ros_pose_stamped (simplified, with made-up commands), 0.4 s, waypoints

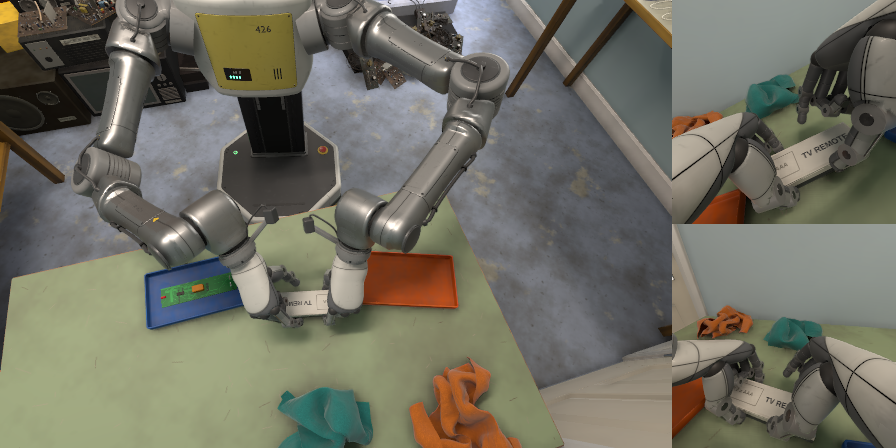R 737 98 60, -1 53 -85, 100 2 0, 41, tips 12 12 134, 16 91 136, 6 47 80, -11 43 72. L 736 157 16, 0 -25 -97, -100 -2 0, 29, tips 13 -19 134, 17 -78 135, 7 -48 68, -11 -47 60. Base. Camera 900 137 742, -43 7 -90, 7 100 4
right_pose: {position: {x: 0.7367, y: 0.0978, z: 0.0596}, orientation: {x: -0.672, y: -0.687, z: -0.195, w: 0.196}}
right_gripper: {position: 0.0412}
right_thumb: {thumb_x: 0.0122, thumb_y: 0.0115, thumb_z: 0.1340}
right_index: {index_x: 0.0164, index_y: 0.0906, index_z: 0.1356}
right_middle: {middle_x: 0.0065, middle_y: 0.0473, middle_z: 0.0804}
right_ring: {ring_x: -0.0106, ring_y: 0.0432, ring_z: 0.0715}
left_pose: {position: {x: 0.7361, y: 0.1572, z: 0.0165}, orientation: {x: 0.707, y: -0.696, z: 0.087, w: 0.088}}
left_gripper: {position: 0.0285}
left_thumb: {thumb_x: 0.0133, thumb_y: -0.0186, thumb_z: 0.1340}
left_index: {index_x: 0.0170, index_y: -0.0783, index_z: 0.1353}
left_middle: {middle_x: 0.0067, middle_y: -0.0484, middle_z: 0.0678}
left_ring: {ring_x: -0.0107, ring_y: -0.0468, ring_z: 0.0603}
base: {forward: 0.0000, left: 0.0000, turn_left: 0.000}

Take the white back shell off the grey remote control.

right_pose: {position: {x: 0.7363, y: 0.1138, z: 0.0413}, orientation: {x: -0.680, y: -0.685, z: -0.182, w: 0.185}}
right_gripper: {position: 0.0369}
right_thumb: {thumb_x: 0.0132, thumb_y: 0.0155, thumb_z: 0.1339}
right_index: {index_x: 0.0164, index_y: 0.0866, index_z: 0.1356}
right_middle: {middle_x: 0.0065, middle_y: 0.0473, middle_z: 0.0805}
left_pose: {position: {x: 0.7362, y: 0.1572, z: 0.0163}, orientation: {x: 0.707, y: -0.696, z: 0.087, w: 0.088}}
left_gripper: {position: 0.0137}
left_thumb: {thumb_x: 0.0153, thumb_y: -0.0366, thumb_z: 0.1310}
left_index: {index_x: 0.0187, index_y: -0.0612, index_z: 0.1316}
left_middle: {middle_x: 0.0067, middle_y: -0.0481, middle_z: 0.0684}
left_ring: {ring_x: -0.0107, ring_y: -0.0469, ring_z: 0.0604}
base: {forward: 0.0001, left: -0.0001, turn_left: 0.000}
